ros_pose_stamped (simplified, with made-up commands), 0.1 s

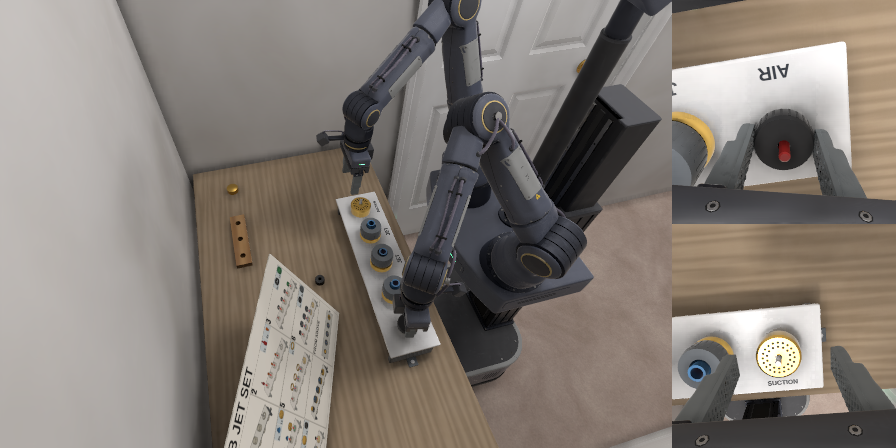R 413 -164 1008, 9 0 -100, 0 -100 0, 73. L 380 227 912, 0 1 -100, 24 97 1, 46. Base. Camera 648 570 1812, -16 -59 -79, -97 25 0
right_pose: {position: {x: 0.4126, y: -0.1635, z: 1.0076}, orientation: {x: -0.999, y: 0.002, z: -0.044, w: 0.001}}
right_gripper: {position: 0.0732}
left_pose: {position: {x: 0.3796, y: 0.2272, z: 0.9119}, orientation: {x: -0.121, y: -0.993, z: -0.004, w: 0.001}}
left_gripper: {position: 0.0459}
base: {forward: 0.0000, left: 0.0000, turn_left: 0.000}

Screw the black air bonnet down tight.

right_pose: {position: {x: 0.4127, y: -0.1635, z: 1.0076}, orientation: {x: -0.999, y: 0.002, z: -0.044, w: 0.001}}
left_pose: {position: {x: 0.3804, y: 0.2258, z: 0.9118}, orientation: {x: -0.361, y: -0.932, z: 0.000, w: 0.001}}
left_gripper: {position: 0.0362}
base: {forward: 0.0001, left: 0.0000, turn_left: 0.000}
